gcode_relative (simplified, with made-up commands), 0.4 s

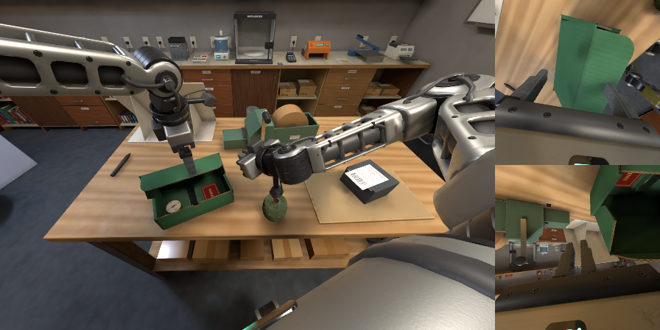R 451 -175 177, 84 11 -54, -24 96 -16, 12. L 479 -19 217, 17 0 -98, -98 -2 -17, 100. Base. Head -24 46. Camera 113 -33 511, 64 -28 -72, -41 -91 0

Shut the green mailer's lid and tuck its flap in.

T1 G91 G1 X29.9 Y0.8 Z20.7 A-17.5 B10.1 C24.1 S8.8
T2 G91 G1 X-9.3 Y0.4 Z-15.1 A-0.3 B3.8 C0.0 S89.7
